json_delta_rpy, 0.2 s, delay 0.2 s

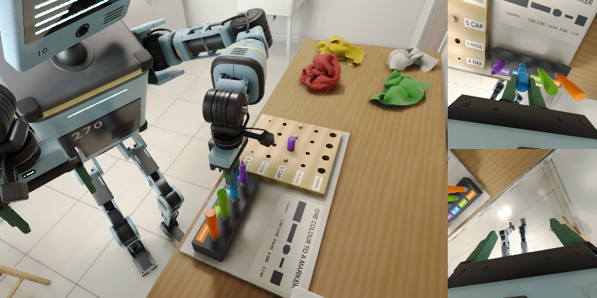R 461 -196 290, 0 0 -100, 0 -100 0, 110. L 543 143 153, 0 1 -100, 41 -91 -1, 23. Base. Camera 910 -143 702, -58 42 -70, 66 75 -9

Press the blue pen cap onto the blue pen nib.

{"left": {"position": {"x": 0.1, "y": 0.4, "z": -7.1}, "grip": 0.00}}
